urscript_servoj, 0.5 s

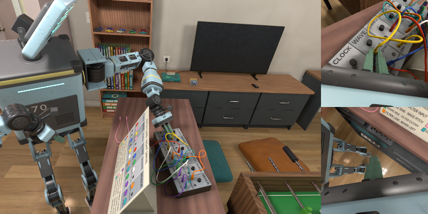R joints 99 31 -79 131 -87 69 -10, 287 7 185, -16 50 -85, 95 30 0, 0. L joints 97 105 -112 126 -162 31 -106, 388 518 66, 74 12 -66, 16 -99 0, 8. Torso joints 471. Base. Camera 1005 -8 781, -68 48 -55, 54 84 7
servoj([1.7214, 0.5430, -1.3732, 2.2780, -1.5123, 1.2019, -0.1686]) # right
rq_move(255) # right
servoj([1.7001, 1.8326, -1.9561, 2.1938, -2.8350, 0.5366, -1.8504]) # left
rq_move(236) # left
set_torso([0.471])
set_base([0.000, 0.000, 0.0000])

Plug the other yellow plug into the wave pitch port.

servoj([1.7260, 0.5425, -1.3702, 2.2815, -1.5111, 1.2037, -0.1640]) # right
rq_move(254) # right
servoj([1.6605, 1.8370, -1.8971, 2.1977, -2.7201, 0.5434, -1.9320]) # left
rq_move(201) # left
set_base([0.000, 0.000, -0.0001])
